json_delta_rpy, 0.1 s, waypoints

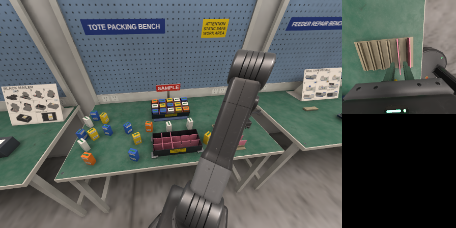R 596 -139 119, 0 0 -100, -87 -50 0, 22. Base. Camera -89 32 727, 72 29 -63, 38 -93 0

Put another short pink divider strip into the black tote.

{"arm": {"position": {"x": -0.7, "y": 0.3, "z": -22.1}, "rotation": {"roll": 0.0, "pitch": 0.1, "yaw": -0.3}}, "base": {"forward": 0.0, "left": -0.2, "turn_left": 0.0}}
